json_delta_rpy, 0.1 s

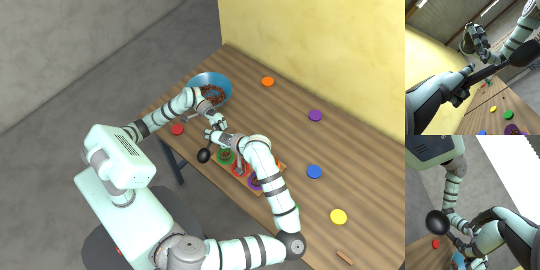R 375 23 322, 6 55 -83, -38 78 49, 36, tips 12 15 104, 17 64 105, 4 64 105. L 444 43 252, -4 -69 -72, -20 71 -67, 0, tips 55 -81 66, 19 -34 51, 4 -35 46. Base. Camera 58 -500 1292, 26 49 -83, 76 -63 -13

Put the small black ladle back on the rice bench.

{"right": {"position": {"x": 1.0, "y": 3.3, "z": -4.8}, "rotation": {"roll": 0.3, "pitch": 0.0, "yaw": 0.3}, "grip": 0.38}}
